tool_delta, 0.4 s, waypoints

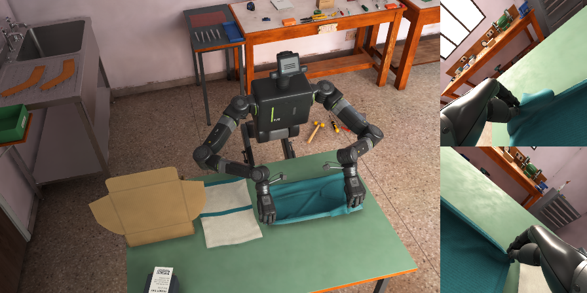R 108 1459 1048, 2 99 -11, 17 -11 -98, 0, tips 15 45 125, 22 52 126, 4 51 127, -13 47 122, -27 49 109. L 462 1415 1082, 2 99 -11, -17 12 98, 0, tips 15 -39 125, 22 -52 126, 5 -50 126, -13 -47 122, -27 -49 110. Base. Camera 1499, -6 68 73, 100 8 0

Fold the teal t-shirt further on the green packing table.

R500497496497501500501t507544474i496478488m501484490r500500500l500500500 L500512485502500500500t506456474i496526487m501514492r500500500l500500500 B500500500
